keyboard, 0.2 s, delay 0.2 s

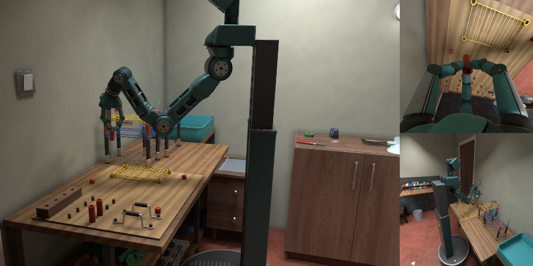R -381 355 1467, -1 100 0, 88 1 -48, 15, tips 0 -14 152, 15 9 152, -14 8 152. Base. Camera 603, 0 24 97, 100 -2 0

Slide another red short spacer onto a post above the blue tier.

> a10 r17 w45 e4 x14
